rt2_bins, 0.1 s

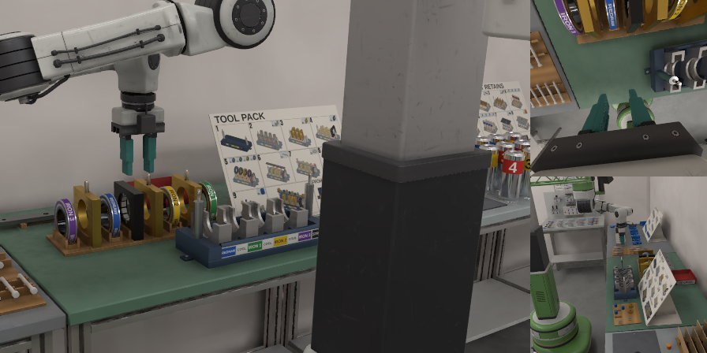R 570 64 215, 1 0 -100, 0 -100 0, 37. Base. Camera -719 692 584, 78 -57 -26, -58 -81 5

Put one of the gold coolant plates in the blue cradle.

0 128 128 128 128 128 128 155 127 141 128
